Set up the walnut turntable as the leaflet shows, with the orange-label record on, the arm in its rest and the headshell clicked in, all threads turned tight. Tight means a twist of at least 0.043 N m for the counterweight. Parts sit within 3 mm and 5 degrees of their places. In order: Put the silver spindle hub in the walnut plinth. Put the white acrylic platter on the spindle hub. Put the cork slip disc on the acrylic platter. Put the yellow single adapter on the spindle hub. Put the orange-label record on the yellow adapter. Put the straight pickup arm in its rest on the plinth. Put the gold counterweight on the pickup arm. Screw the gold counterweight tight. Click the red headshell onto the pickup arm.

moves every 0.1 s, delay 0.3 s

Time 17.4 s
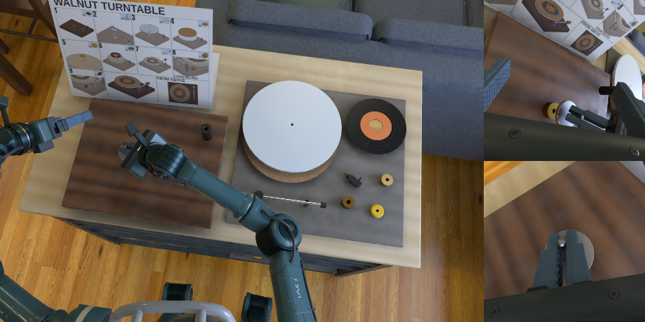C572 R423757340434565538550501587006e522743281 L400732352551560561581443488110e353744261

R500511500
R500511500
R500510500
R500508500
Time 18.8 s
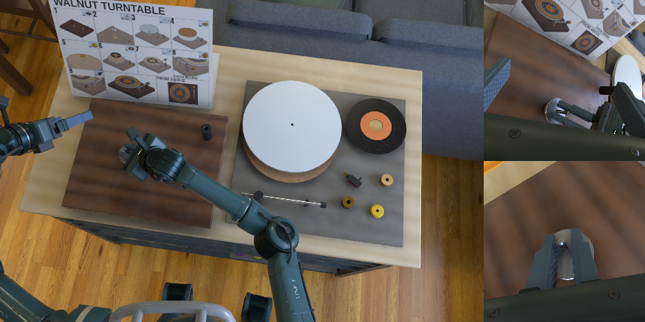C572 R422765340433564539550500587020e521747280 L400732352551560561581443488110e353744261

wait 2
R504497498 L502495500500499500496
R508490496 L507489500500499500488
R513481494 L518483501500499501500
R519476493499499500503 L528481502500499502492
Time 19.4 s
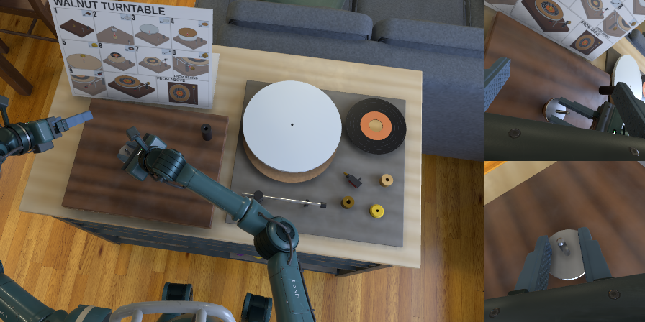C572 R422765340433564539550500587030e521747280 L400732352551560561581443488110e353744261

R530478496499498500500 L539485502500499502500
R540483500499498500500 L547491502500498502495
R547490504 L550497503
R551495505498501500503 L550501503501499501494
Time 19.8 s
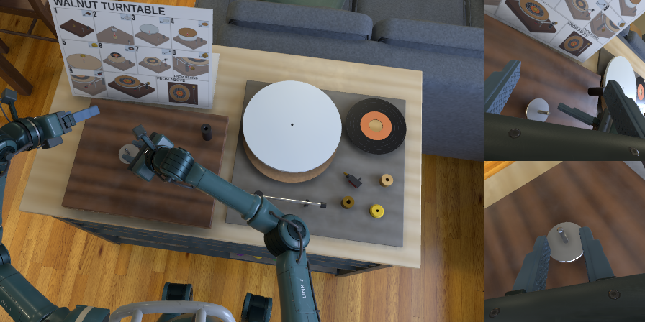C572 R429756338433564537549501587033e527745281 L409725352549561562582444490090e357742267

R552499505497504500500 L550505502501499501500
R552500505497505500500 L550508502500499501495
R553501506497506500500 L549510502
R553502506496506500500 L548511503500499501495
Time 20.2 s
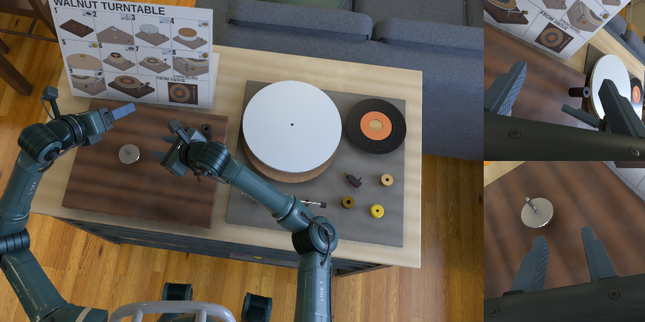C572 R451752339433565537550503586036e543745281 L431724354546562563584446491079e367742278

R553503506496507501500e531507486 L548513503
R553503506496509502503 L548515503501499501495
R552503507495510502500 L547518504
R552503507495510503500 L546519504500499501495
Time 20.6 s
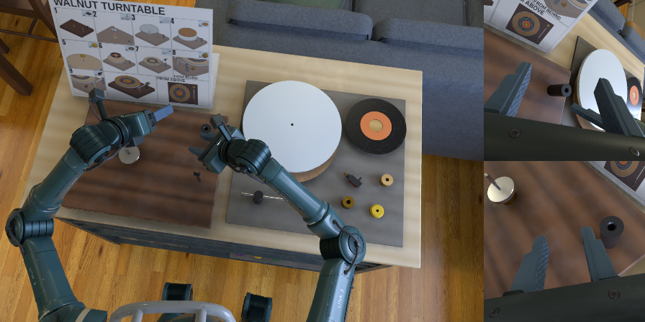C572 R474753342436566540558507581036e559747276 L453729355544563564585448493069e379743287

R552504507495511503500 L545521504
R553506507495512504500 L544523504501499501495
R552505507495513505500 L542527504
R552506507495513505503 L540529505500499501500
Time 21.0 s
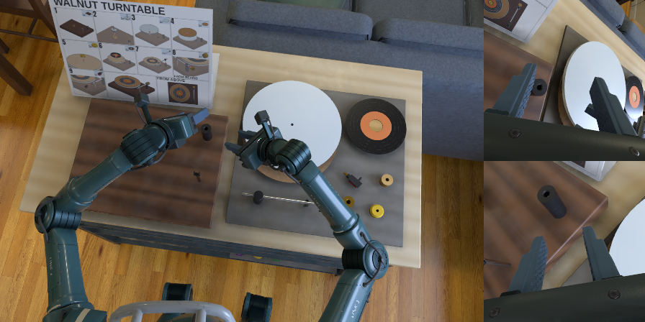C572 R498754345440567544569515570039e572749268 L474737356542564565586449494059e393745294

R553506508495514505500 L537533506500499501500
R552506508495514506500 L533535506500499501500
R551507509495515507500 L525536506500499501500
R552508509496515508503 L518535506501499501500
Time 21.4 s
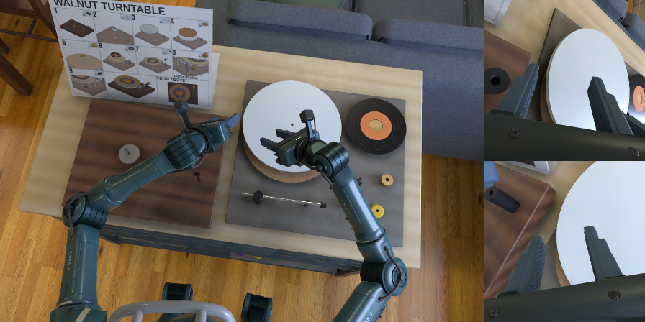C572 R521757348445566551580526554042e582750260 L493749359540564565587450495054e408748296

R551510509496515508500 L511527504
R549510509496516508500 L506517502500500501500
R545511510496516508500 L502507501
R542512510496516508500
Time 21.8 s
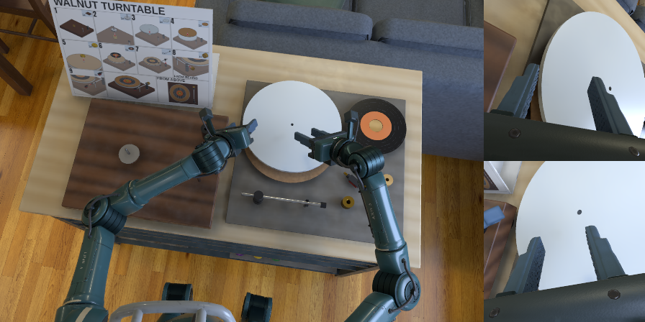C572 R544760352450564558586538532045e589751252 L503765361538564566588452496054e417754295

R534514510496514508500
R525514510497513507500
R514512508498509505500
R508508505498505504500
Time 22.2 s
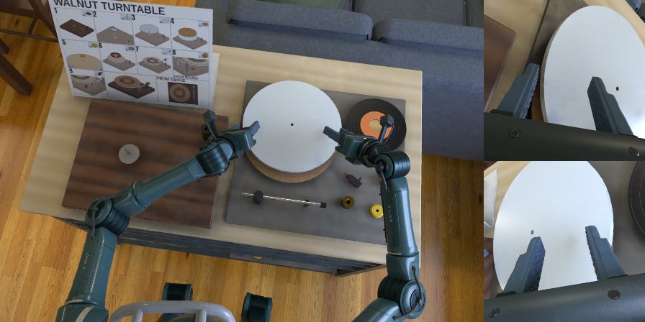C572 R564766356457562565586551509045e592752248 L504767362538565566588453496054e419755295

R503504502499503502500
hold
hold
hold
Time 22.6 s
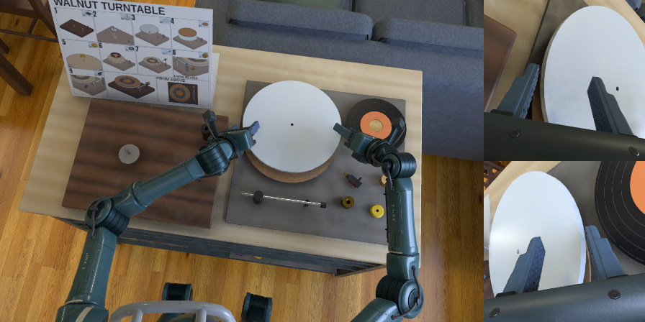C572 R570770359459561568582558497045e591753248 L504767362538565566588453496054e419755295

R499503502 L501504503
R497507505 L502507506500499500500
R495510507 L504510508
R495511508 L504511509
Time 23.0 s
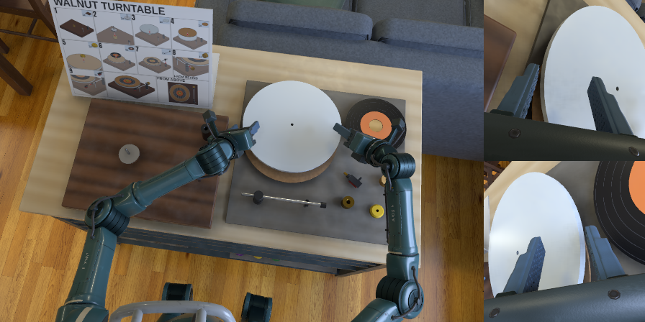C572 R570770359460561568582557496045e591754248 L504767362538565566588453496054e419755295

R495510508 L504511508
R495508508 L504509508
R496506507 L504507507
R497504506 L503505505
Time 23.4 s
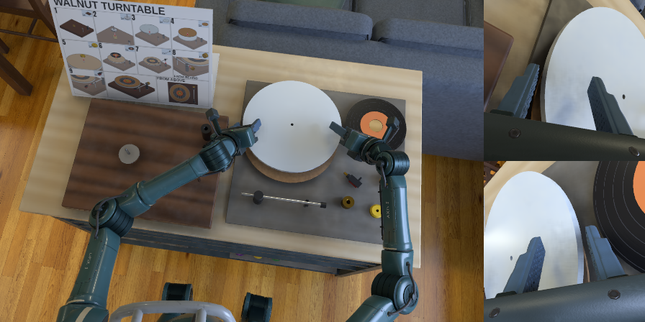C572 R568775362460561568582557496045e589755250 L506772366537565566588453497054e421756294

R498502503 L502502502
hold
hold
R500500500500500500483 L500500500500500500483
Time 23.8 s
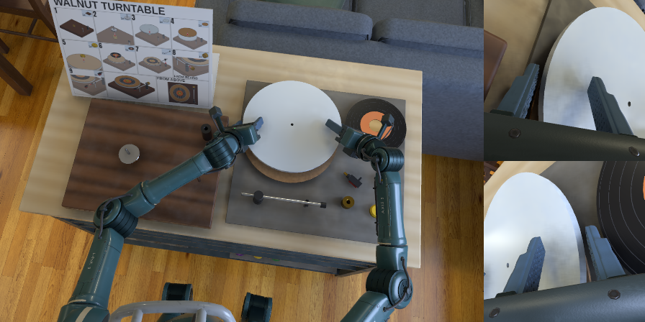C572 R566777365460561568582557496045e586756253 L507775368537565566588453497054e424756294

hold
hold
L503502499
R498501500499499499500
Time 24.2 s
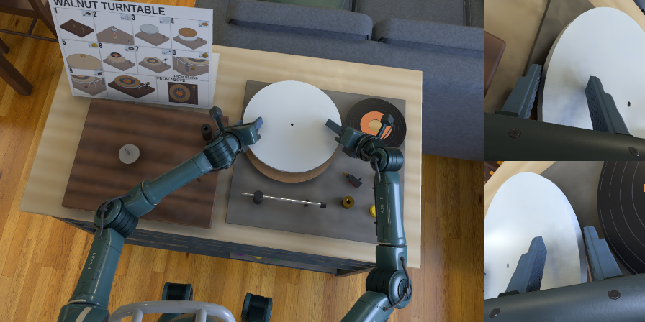C572 R566777365460561568582557496037e586756253 L507775369537565567588453497045e424756294

hold
hold
R498501501499500498505
hold
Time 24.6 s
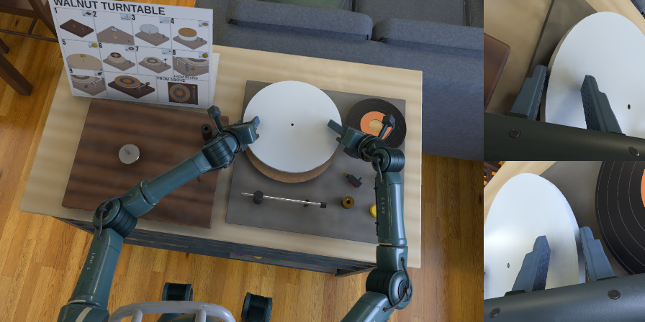C572 R567777365459561568581558497033e586756253 L506774369537565567588452498039e423756294

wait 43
R498497501 L504499498
R498493501 L504495498
R497487500 L504489498
R497482500500499499500 L504481498
R496477500 L504474498
R496474500 L504472498
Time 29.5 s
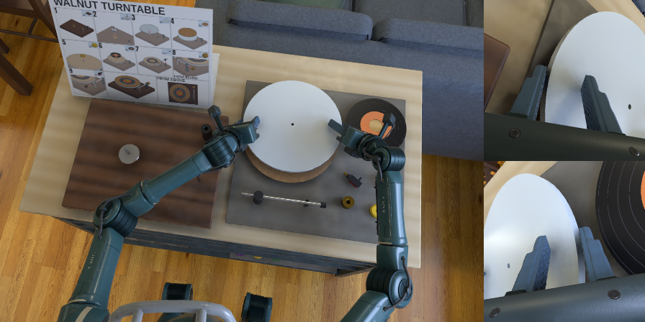C572 R567776365460561568581558496033e587755253 L506774369536565566588453498038e424756294

R496478500 L504476498
R496485500 L504482498501501499500
R497491500 L504489498
hold
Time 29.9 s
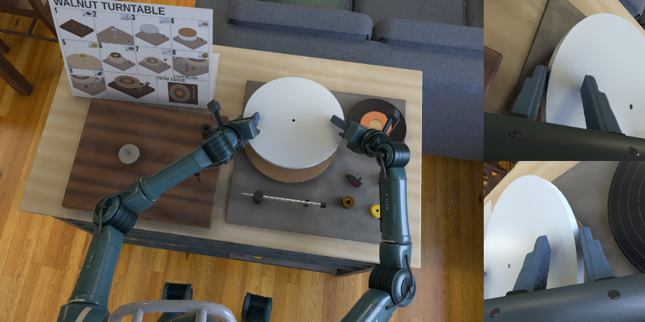C572 R567768365460562568582557496032e587751254 L506767369536566566589454498039e424752296

hold
hold
R492493499 L499490497
R486488498501498500500 L494485495502500499500
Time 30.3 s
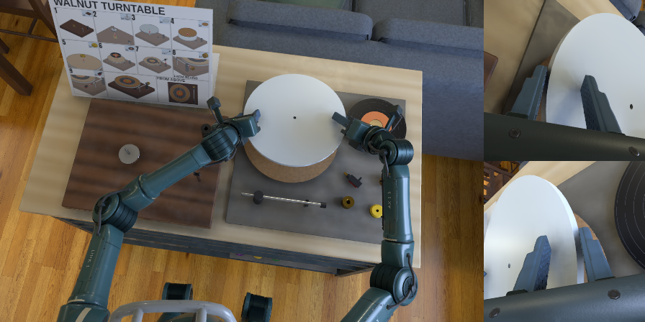C572 R567765365460562568582557496032e587750255 L506763369536566566588453499038e425750296

R478480498502497500500 L485476492503499500500
R470473497503496500500 L478468489503498500500
R463467496503496500500 L471463488503498500500
R459466495502495501500 L467463486503497500500
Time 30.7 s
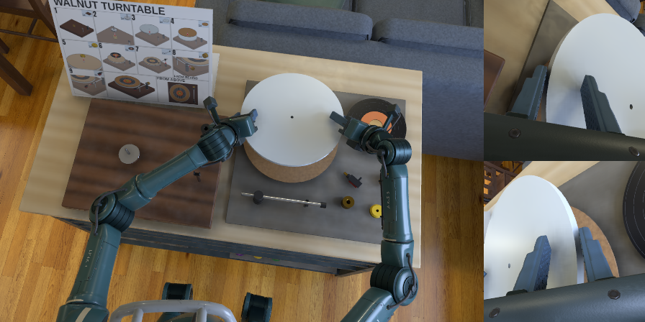C572 R564762365459561568582558497032e587750255 L503760368535566567589454499038e423750296

R454470495502494501500 L463467484503497499500
R451476494502494500500 L460473483503497499500
R448483494502493500500 L457481483502496500500
R446489493502493500500e484504513 L456487482502496499500
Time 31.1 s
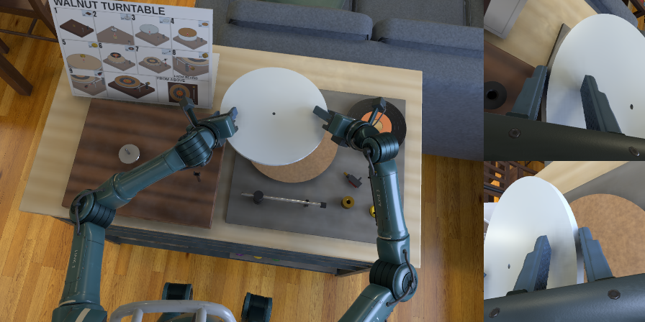C572 R550750363455559567581559503031e586747257 L489747362530564571589455503038e412747297

R446495493501493500500e483503514 L455493482501496499500
R445498493501493500500e482502514 L454496482501495499500
R445499493501493500500 L455497482501495499500
R445499492500493500500 L455498482501496499500
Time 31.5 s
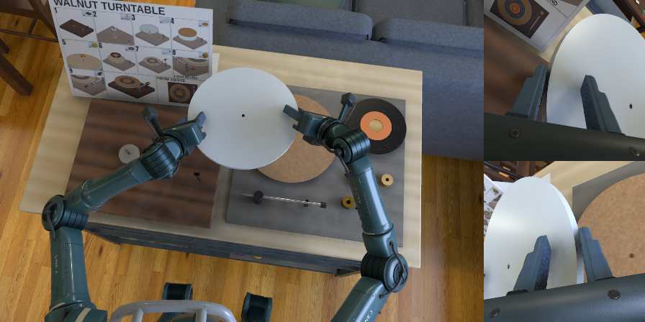C572 R529745361450557565580559510031e582746262 L468741355524563574589455509038e397747294

R445499492500493500500 L455499482501496499500
R444499492501493500500 L454498482501496499500
R444499492501493500500 L455498482501496499500
R444498492501493500500 L455498482501495500500
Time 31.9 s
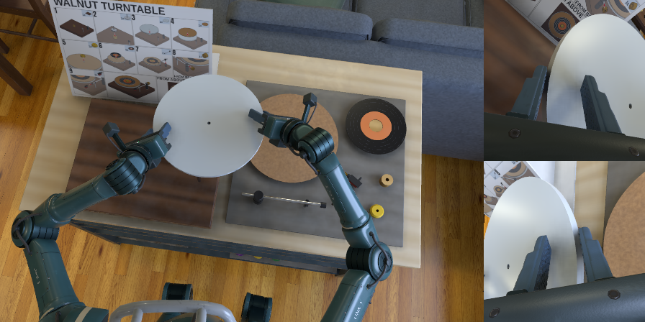C572 R507745359444558560579559517031e574747268 L447742348518563576588455517038e379748286

R444499492501493500500 L455499482501495500500
R445500491501493500500 L455499483501496499500
R448501491501494500500 L458501484501496499500
R451502492501494500500 L461503485501496499500
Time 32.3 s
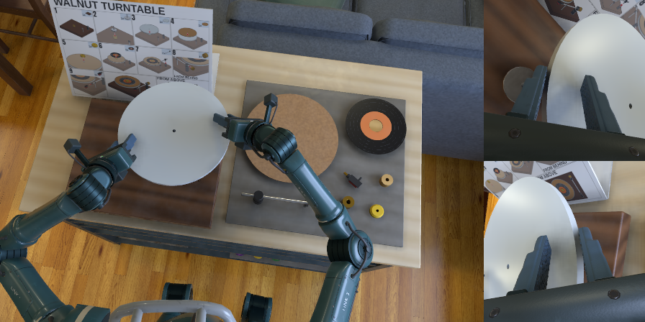C572 R484746356439557555577559524031e563747274 L426743340511563577586455524038e363747273

R454504493501494500500 L465504486501497499500
R458505493500495501500 L469504487502497500500
R469503493500496501500 L478502490502498500500
R479501494501497500500 L488500493501499500500
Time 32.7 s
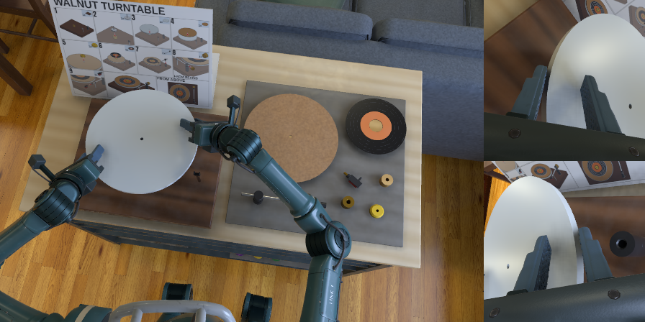C572 R464749354435557550575559530031e551747278 L406745334506563577584455530038e348740253

R488498496 L496498497
hold
hold
R496497497
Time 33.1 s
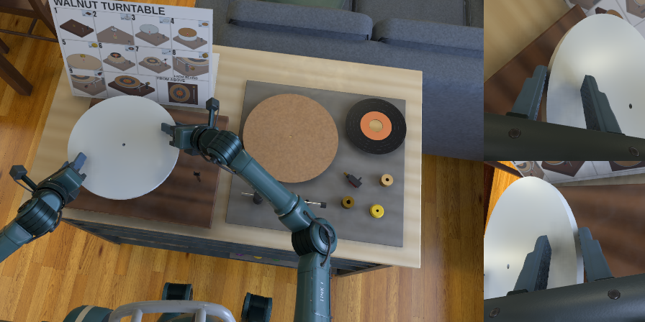C572 R453751352433557548574559532031e543747280 L397748330502563578583456533038e342725236

L503497500
R496500497 L503500500502501499500
R495502497502499500500 L503503500503501499500
R495504498 L503505500503501499500
R496504497 L503505500
R496505497 L503504500
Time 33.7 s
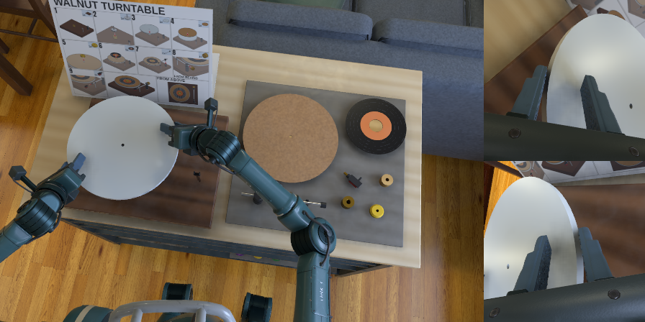C572 R453752352433557548574559533031e542747280 L396748330502563578583455533038e342723235

R496504497 L503504500
R496503497 L504503500
R496501497 L504501500
R496499497
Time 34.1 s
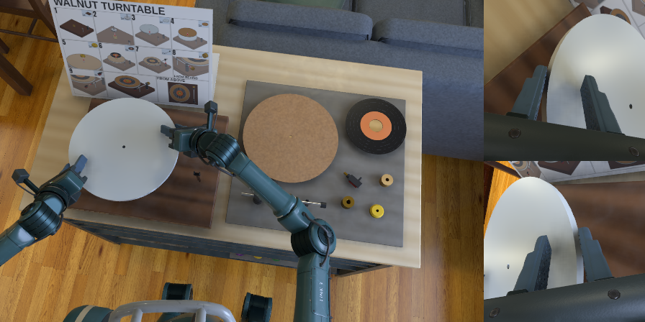C572 R453755353433557548574558533031e543749279 L396752330502561579583455533038e342722234

hold
hold
R496501498502499500500 L504501500
R496506498 L504506500502502499500
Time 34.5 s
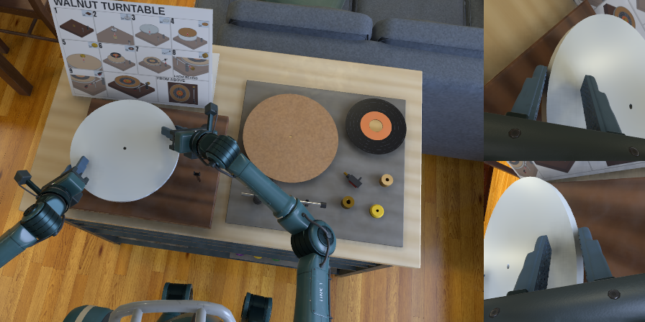C572 R453757352433557548574558533031e543750279 L396754330502562579583455533038e342722234

R496510498 L504509500
R496510497 L503510500502501499500
R496509497 L504508500
R496506497501498501500 L504505500502501500500
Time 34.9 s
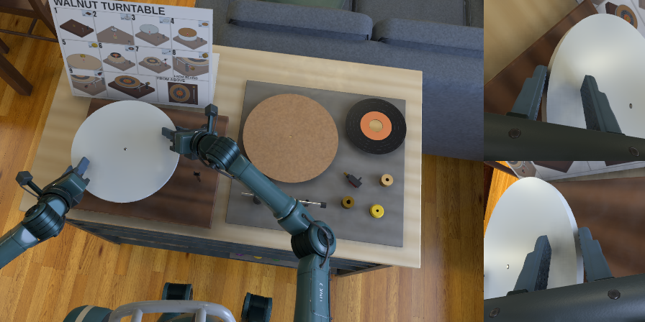C572 R453759353433556549574558534031e543751279 L396756330503561579583455533038e342721234

L504501500
L504501500
R496502498500499499500
hold
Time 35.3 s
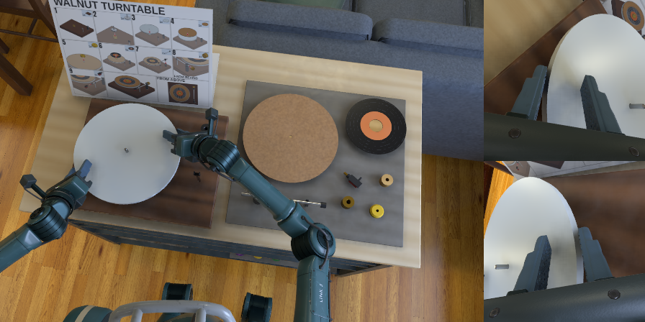C572 R453763353433555549574558535031e543754278 L396760330502560580583454532038e342722234

hold
R497502497500499500517 L504501500500501498519
hold
hold
hold
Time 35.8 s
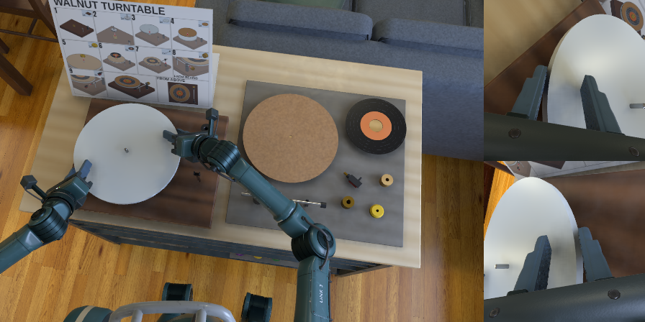C572 R453763353433555549573558535031e543754278 L396761330502559580583455532038e342722234

hold
hold
R504495498 L500495495
R508489494 L499489490
R515482490500499499500 L499482484500501501500
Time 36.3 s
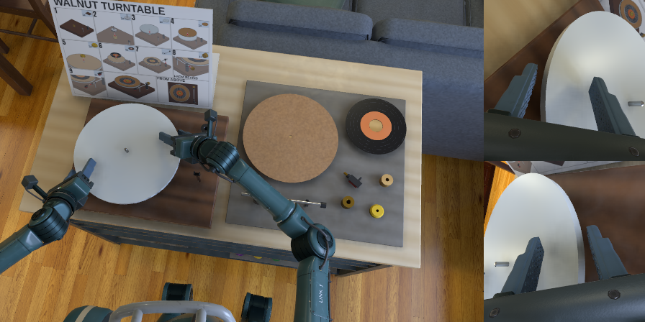C572 R452763352432555549573558535048e543754278 L397761330504559580583453531057e342722234

R520478488499498498494 L499479482499502502506
R529478490497495495500 L500484487497506505500e502484485
R537481494495493493491 L500491494495511507507e502491491
R545489496494494492500 L499493500494515508500
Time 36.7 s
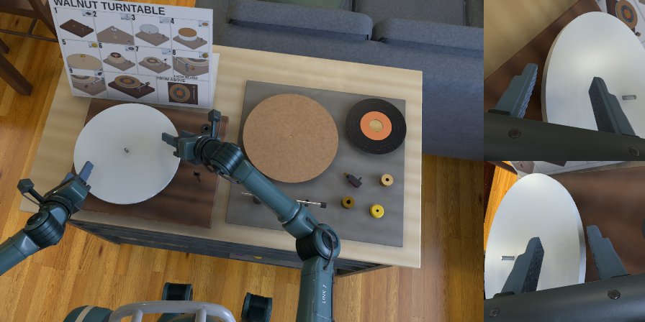C572 R455759349432556548573558536048e547753277 L397756326504559580583454531057e342716229

R552495496494496493497 L499493501495516508506
R555499497494499495500 L499491501496516507500
R554502497494501496497 L498490501496517506506
R554504497493502497500 L497489501497518505500
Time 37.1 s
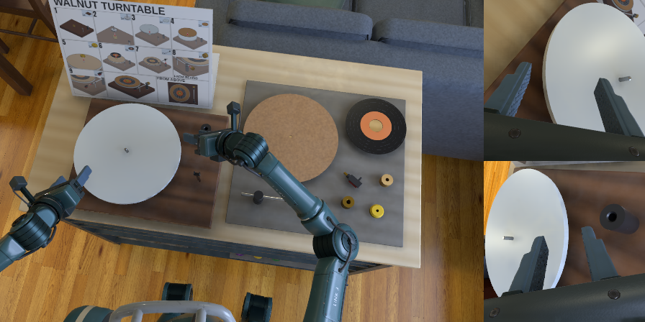C572 R471751346435565539576553538037e557746277 L397751323509565575591464520069e343710224

R554505497492503498497 L497488502499518503506
R554507497492504500500 L497487503501518502500
R553507497492505501497 L497487503502519501505
R553508498492507502500 L497487502503519499500
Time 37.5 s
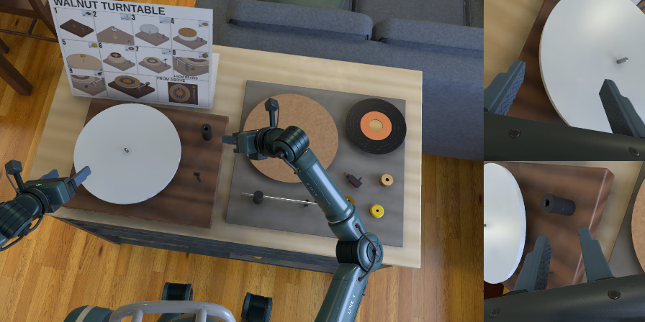C572 R496752345439572533579552533031e569744272 L396747323521571567596473497081e343708223

R553509498492508503497 L497487502504518498506
R552510498491508504500 L498486503506517498500
R551511498491508506497 L498487503507517497505
R551512498492509507500 L498488503508516496500
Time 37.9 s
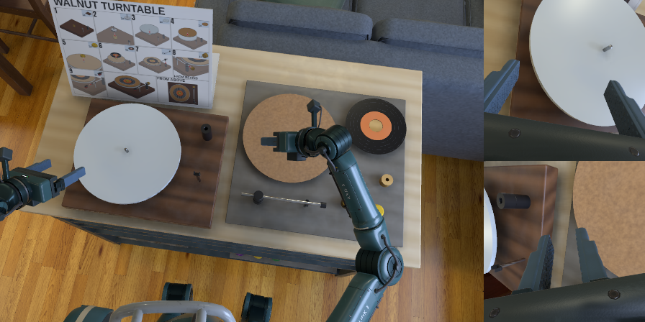C572 R520755343441575529580556520025e580744264 L394741324539569561592475470092e342711223

R551513499492510507497 L498488502509515496505
R550516499492511508500 L498489502510515496500
R547519500493511510500 L498490502511514496500
R541521501494509510500 L499491502512513495500
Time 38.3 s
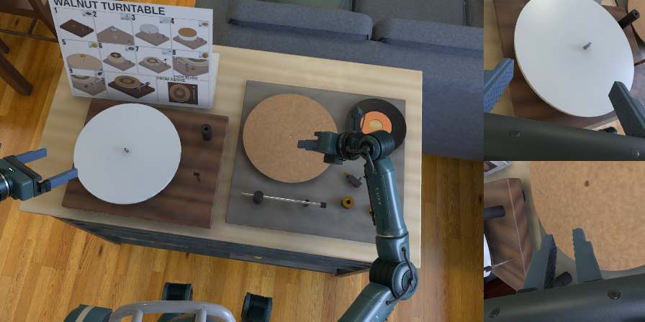C572 R543760342438573527577564501019e587745257 L393735325557561555580475445103e342716224

R533524501494508510500 L499491501513512495500
R520520502495505508500 L499492501514511495500
R508514501497503506500 L500493501514510495500
R502507501 L500494501513509495500
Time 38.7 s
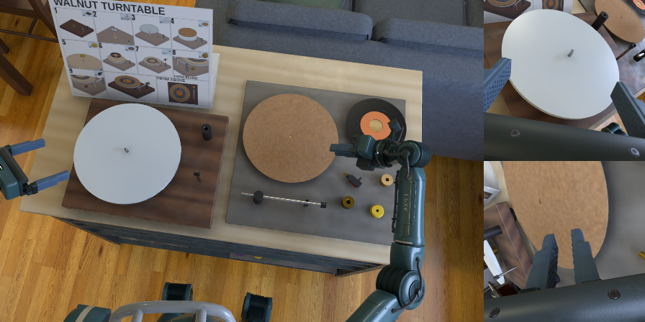C572 R564768342432567530565574482016e590747253 L393730326572548550564481426108e341719226

L500495500512508495500
L500497500510505496500
L500498500506503498500
hold
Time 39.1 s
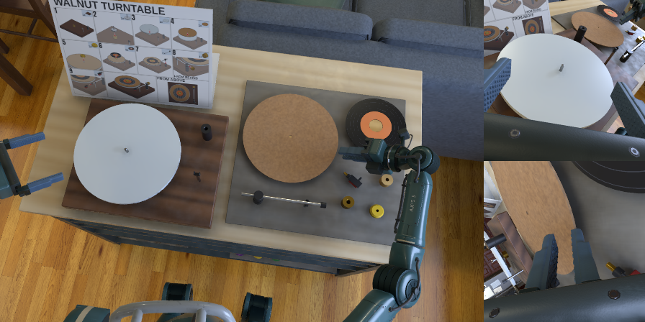C572 R569775343428562530557579475016e589749254 L392727326583532546550494414108e341721227

hold
L500500500500500499500
hold
L500500500500500500500
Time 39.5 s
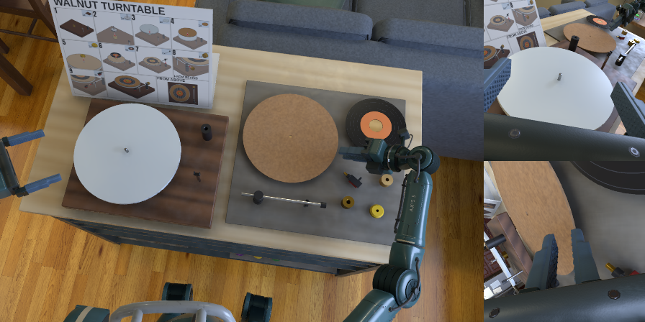C572 R569775343428562531557578475016e589749254 L392726326586524544545501411108e341722227

R500501500
R498506501
R495511501
R493514502
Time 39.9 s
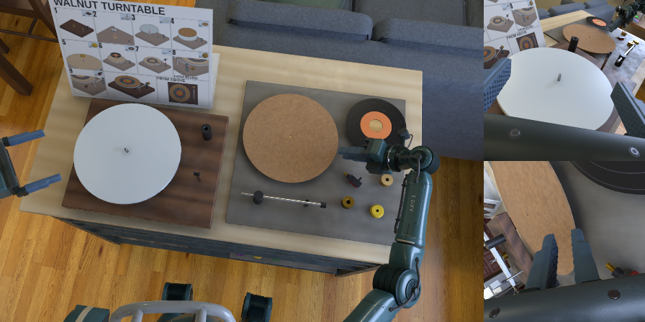C572 R569775343428562531557578475016e589749254 L392726326587523544545501411108e341722227

R493515502
R492510503
R491504503
R492501503
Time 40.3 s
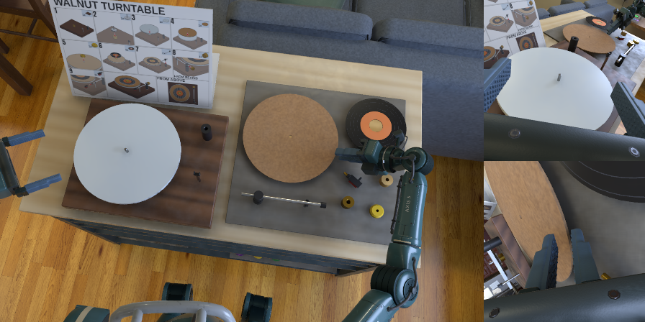C572 R567779343428562531557578475016e588751254 L392726326587524544545501411108e341722227

R494501503
hold
hold
R499501500500500500497
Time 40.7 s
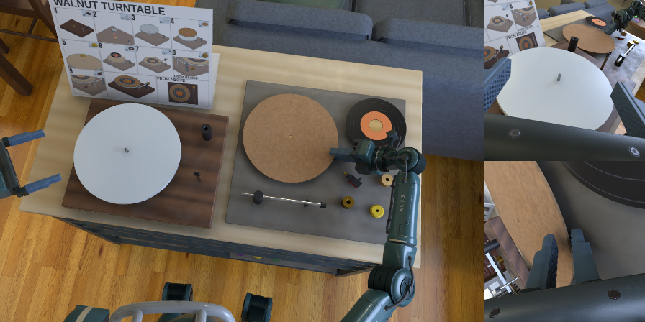C572 R564781344428562531557578475016e587752255 L392726326587524544545501411108e341722228

hold
R500500500500500500497
hold
R500500500500500500497
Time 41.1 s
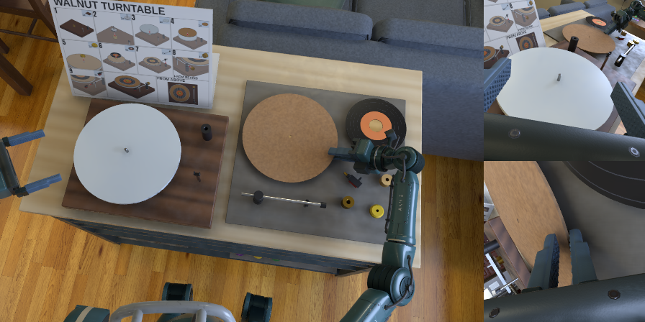C572 R563781345428562531557578475013e587752255 L392726326587524544545501411108e341722227

hold
hold
hold
R500497500500500501500
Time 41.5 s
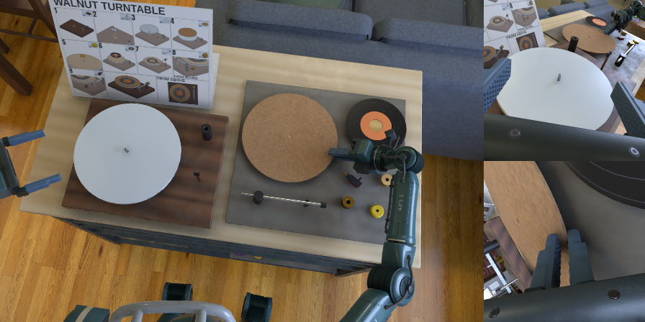C572 R563781345428562531557578475010e587752255 L392726326587524544545501411108e341722227

R500494500501500503500
R500489500503500506500
R500485500504500510500
R500482501505500512496
R499481501506500513500
